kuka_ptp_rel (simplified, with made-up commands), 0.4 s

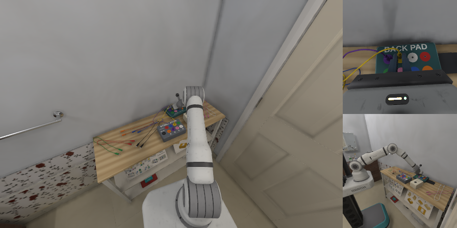R joints 19 63 74 84 24 -110, 827 -172 66, 68 20 -70, 28 -96 0, 10. Torso joints 536. Base. Head -18 43. Camera 2 124 793, 69 -23 -68, -31 -95 0

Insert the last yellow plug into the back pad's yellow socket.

PTP_REL {A1 0.01, A2 1.87, A3 -1.35, A4 0.93, A5 -0.05, A6 -1.04}
GRIP(0.0)
